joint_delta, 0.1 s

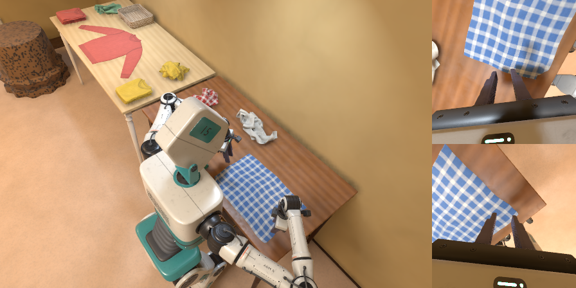R joints 77 74 -72 129 -87 92 109, 347 -278 889, 2 9 -100, -81 -58 -7, 38. L joints 93 48 -91 119 -94 80 11, 429 149 890, 17 -13 -98, -87 -49 -8, 34. Torso joints 305. Base. Camera -231 -515 2118, 41 49 -77, 79 -61 3

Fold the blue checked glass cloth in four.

R507493505496503517431501 L513478493462500502569504 T496 B500500500
